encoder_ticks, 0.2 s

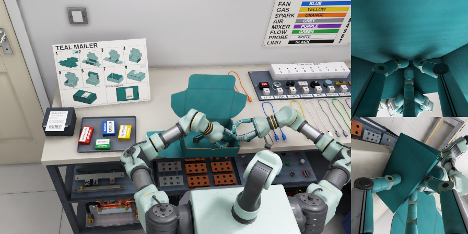R joints 66 52 -67 93 -67 70 92, 512 -137 884, 0 90 -44, -1 44 90, 27, tips 0 -27 142, 14 14 144, -11 14 143. L joints 65 17 -64 96 -126 78 76, 515 -111 845, 10 -70 -71, 89 38 -25, 10, tips 0 17 149, 12 -3 147, -8 -6 147. Torso joints 245. Base. Camera -382 265 1977, 68 -10 -73, -10 -99 4
2795,2645,1283,3101,1285,2840,3094,27,0,-27,142,14,14,144,-11,14,143,2791,2236,1323,3137,620,2930,2913,10,0,17,149,12,-3,147,-8,-6,147,245,0,0,2048

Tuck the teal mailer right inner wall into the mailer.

2776,2632,1291,3101,1302,2825,3087,9,0,-11,138,-3,-1,133,2,-2,133,2801,2208,1314,3126,608,2933,2927,29,0,17,148,20,-5,150,-22,-18,152,245,0,0,2048
